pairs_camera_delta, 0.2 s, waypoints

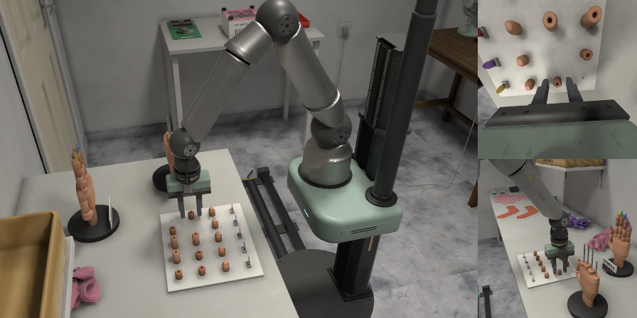R -131 144 1203, 0 82 57, -98 12 -17, 34. Camera 841, 0 -82 -58

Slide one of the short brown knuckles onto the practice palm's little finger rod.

position x=+0 y=+5 z=+3 rotation rx=+0.0 ry=+0.0 rz=+0.0
